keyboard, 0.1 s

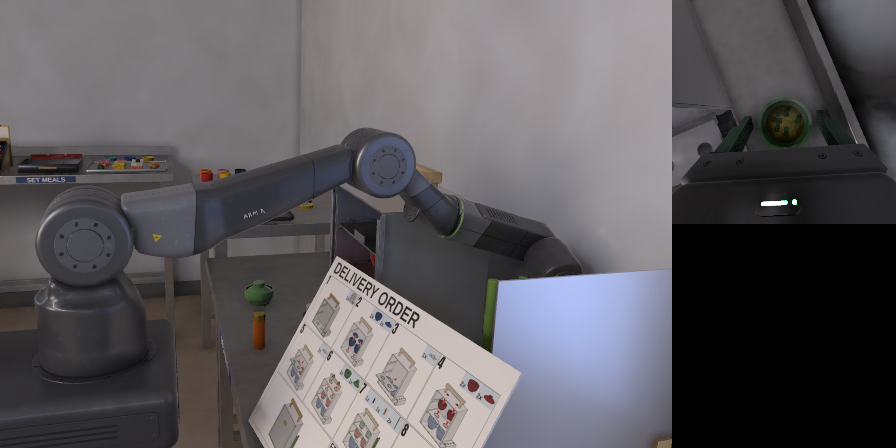R 390 513 1075, 2 91 42, 100 0 -4, 92. Base. Camera 1306, 1 24 97, 100 -3 0

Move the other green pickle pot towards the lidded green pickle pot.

> x40
